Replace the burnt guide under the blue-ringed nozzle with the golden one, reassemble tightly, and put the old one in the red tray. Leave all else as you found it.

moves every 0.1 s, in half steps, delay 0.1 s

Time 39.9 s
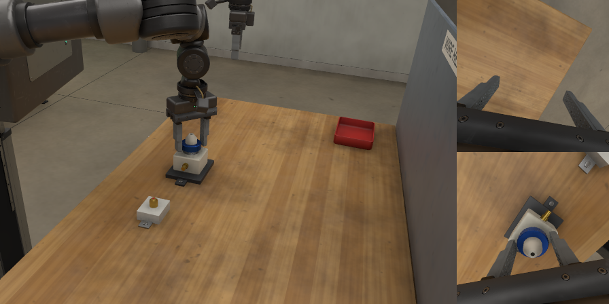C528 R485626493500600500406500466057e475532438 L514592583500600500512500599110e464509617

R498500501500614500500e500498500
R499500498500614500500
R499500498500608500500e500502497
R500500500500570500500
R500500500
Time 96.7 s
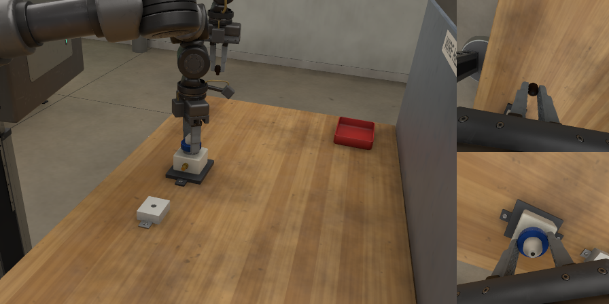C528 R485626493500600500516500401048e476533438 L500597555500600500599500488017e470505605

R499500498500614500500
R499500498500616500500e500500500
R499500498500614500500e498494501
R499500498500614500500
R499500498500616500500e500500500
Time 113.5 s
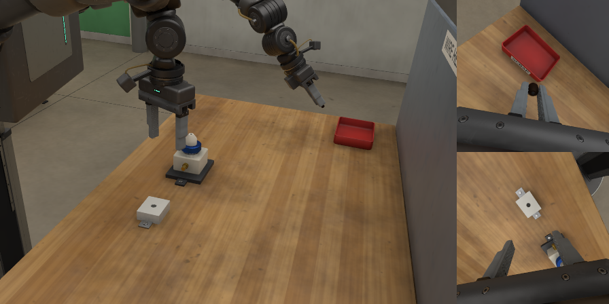C528 R473603451500600501423500564066e459512395 L581617549567574495507487401017e489540588

R493498473 L578518495523526473500e514554465
R497498492 L556510498517518480500e510540473
L529504499510510490500e502524486
L510500500504504495500
hold
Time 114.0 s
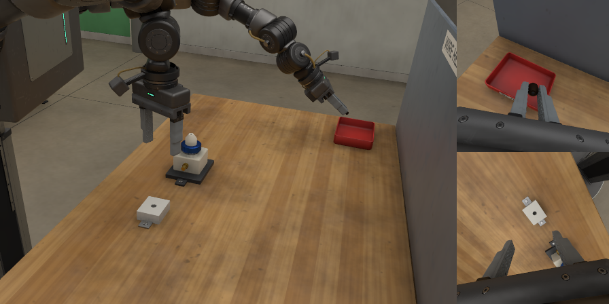C528 R472603448500600500423500564066e457512392 L593620549576565494492500400017e491549582

L499498498
hold
hold
L513522498500500503500
R500500500 L525544494
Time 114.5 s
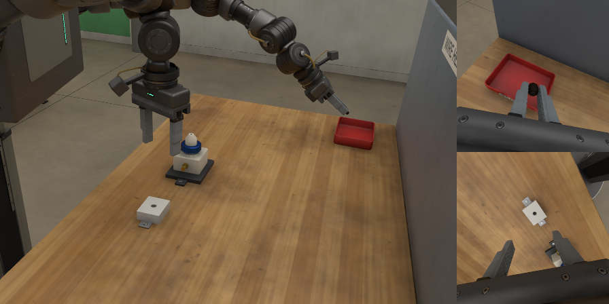C528 R472603448500600500423500564066e457512392 L594621548576565494492500400017e491550581

L536564491
L540568490501502502500
L528564491
L514548495
L503530500
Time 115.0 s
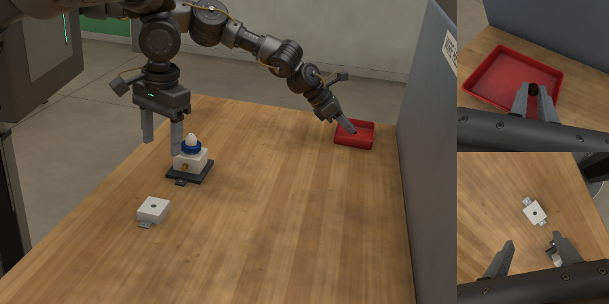C528 R472603448500600500423500564066e457512392 L602637546575566493491500400017e491569563

L500516503500498500513
hold
L500502500500500500500
hold
hold
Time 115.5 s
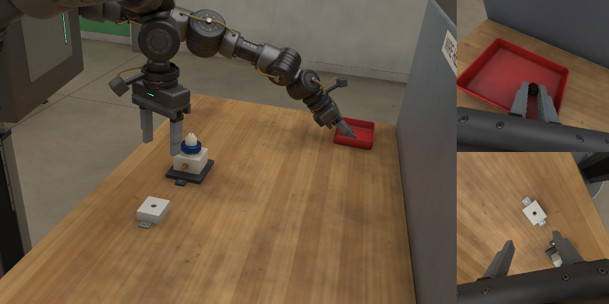C528 R472603448500600500423500564066e457512392 L602639547575566493491500400029e490572560

hold
hold
hold
L490482500
L478460501500500500530
L465428506
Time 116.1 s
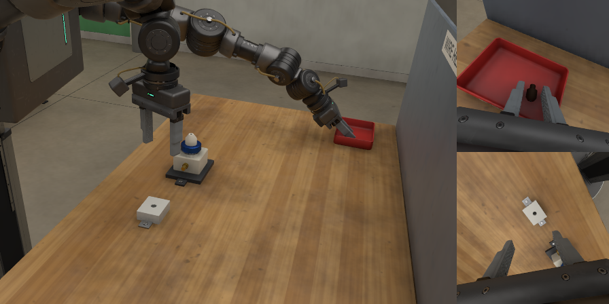C528 R472603447500600500423500564066e457512392 L600637546575566493491500400030e492566568

L452414506
L450408507
L452412503e488412561
L462428503e488432544
L472450503
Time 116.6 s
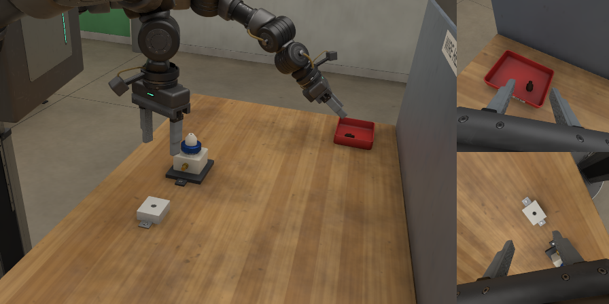C528 R472603448500600500423500564066e457512392 L589616547575566493491500400060e490544587

L485476503
L497490502
hold
hold
L499500498
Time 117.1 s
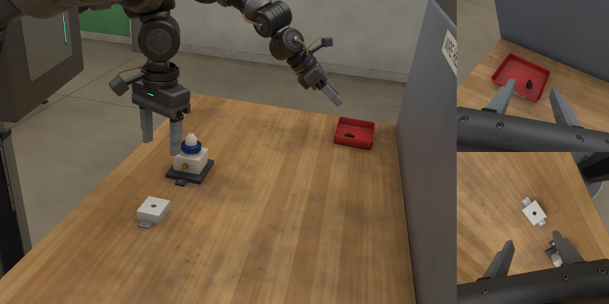C528 R472603448500600500423500564066e457512392 L587611548575566493491500400060e489541589

hold
hold
hold
hold
hold
